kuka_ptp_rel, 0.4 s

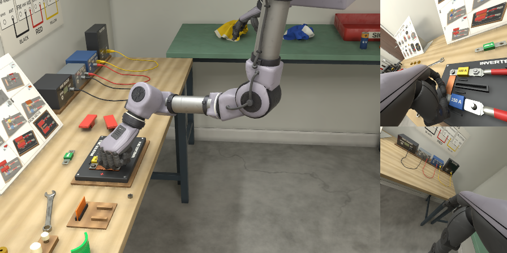R joints -26 60 114 34 -44 31, 408 -474 183, 0 0 -100, 100 0 0, 96, tips 15 -12 123, 26 105 124, 5 106 125, -16 106 122, -40 102 103. L joints 0 3 81 -34 -69 76, 429 384 29, 0 0 -100, -39 -92 0, 1, tips 15 -33 108, 22 -56 110, 5 -44 71, -11 -40 64, -27 -38 57. Torso joints 638. Base. Camera -303 1189 704, 46 -76 -46, -86 -50 -3

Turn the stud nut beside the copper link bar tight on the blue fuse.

R: PTP_REL {A1 -0.01, A2 -0.06, A3 0.03, A4 -0.04, A5 -0.03, A6 0.00}
L: PTP_REL {A1 -3.24, A2 2.20, A3 3.72, A4 5.39, A5 7.33, A6 -12.57}
L: GRIP(0.0)
L: SET_thumb({thumb_x -1.1, thumb_y 6.1, thumb_z 5.4})
L: SET_index({index_x 0.0, index_y -4.4, index_z 5.0})
L: SET_middle({middle_x 0.0, middle_y -0.1, middle_z -4.1})
L: SET_ring({ring_x -0.1, ring_y -0.1, ring_z -4.0})
L: SET_little({little_x -0.1, little_y 0.0, little_z -1.6})
